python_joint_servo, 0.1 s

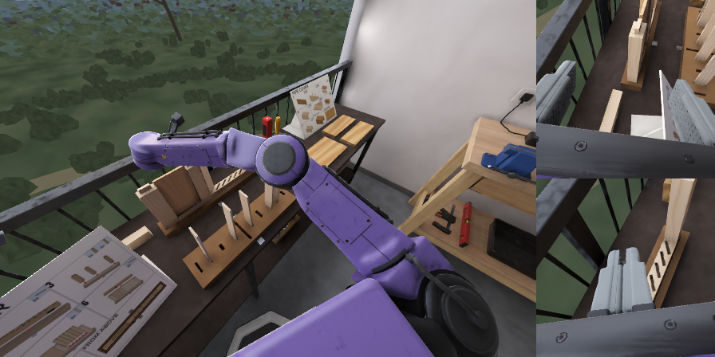R joints 109 -13 60 49 41 98 68, 694 -5 1089, 67 -47 -57, -57 -82 0, 5. L joints 125 98 74 102 111 80 -82, 489 395 1179, 52 -69 -49, -84 -53 -15, 94. Torso joints 768. Base. Camera 122 -32 1484, 62 -27 -73, -40 -92 0
right.servo_j([1.901, -0.224, 1.041, 0.858, 0.723, 1.713, 1.192])
right.gripper.move(0.005)
left.servo_j([2.185, 1.715, 1.295, 1.788, 1.940, 1.396, -1.427])
left.gripper.move(0.094)
torso.move(0.768)
base.move(0.000, 0.000, 0.000)

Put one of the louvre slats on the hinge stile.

right.servo_j([1.900, -0.225, 1.042, 0.857, 0.721, 1.711, 1.198])
right.gripper.move(0.000)
left.servo_j([2.185, 1.715, 1.295, 1.787, 1.941, 1.396, -1.429])
